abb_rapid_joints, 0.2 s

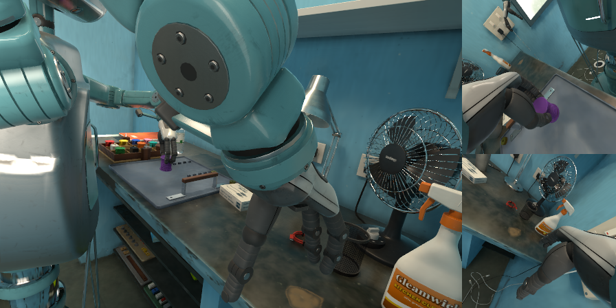R joints 24 147 -57 127 -1 15 118, 302 -500 206, 0 0 -100, 100 0 0, 96, tips 15 -12 123, 21 106 124, 4 106 125. L joints 69 62 -67 125 96 -63 -29, 370 164 115, 1 0 -100, -8 100 0, 30, tips 15 -23 124, 21 -67 125, 4 -68 125. Torso joints 330. Base. Camera 134 -640 376, 51 82 -25, 86 -50 13
T_ROB_R: MoveAbsJ [23.6,146.6,-56.7,126.7,-0.8,15.2,118.0], vmax, fine, tool0;
T_ROB_R: g_MoveTo 96.0;
T_ROB_R: Set_thumb [15.0,-11.9,123.1];
T_ROB_R: Set_index [21.2,105.6,124.3];
T_ROB_R: Set_middle [4.1,106.2,125.3];
T_ROB_L: MoveAbsJ [69.2,62.3,-66.6,125.3,95.7,-62.7,-28.8], vmax, fine, tool0;
T_ROB_L: g_MoveTo 29.8;
T_ROB_L: Set_thumb [15.4,-22.8,123.9];
T_ROB_L: Set_index [20.8,-67.2,125.1];
T_ROB_L: Set_middle [3.7,-68.0,125.2];
Set_torso [329.8];
Set_base [0.0,0.0,0.0];

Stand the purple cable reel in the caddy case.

T_ROB_L: MoveAbsJ [66.9,73.7,-63.4,127.5,101.2,-60.6,-32.1], vmax, fine, tool0;
T_ROB_L: g_MoveTo 14.7;
T_ROB_L: Set_thumb [17.4,-48.8,116.9];
T_ROB_L: Set_index [20.9,-50.2,120.1];
T_ROB_L: Set_middle [4.7,-59.0,122.2];
Set_base [-0.1,0.1,0.0];
